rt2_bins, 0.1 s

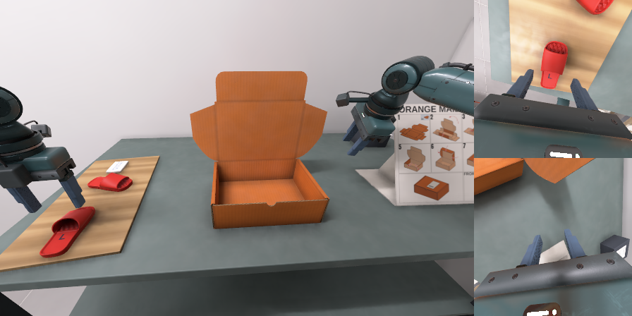R 594 -322 139, 41 2 -91, 91 -9 41, 45. L 389 391 92, 1 1 -100, 19 -98 -1, 74. Base. Head 1 30. Camera 120 2 361, 87 2 -50, 2 -100 0

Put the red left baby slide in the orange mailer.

0 128 128 128 128 128 128 151 128 128 117 128 129 128 99 128 128 128 128 128
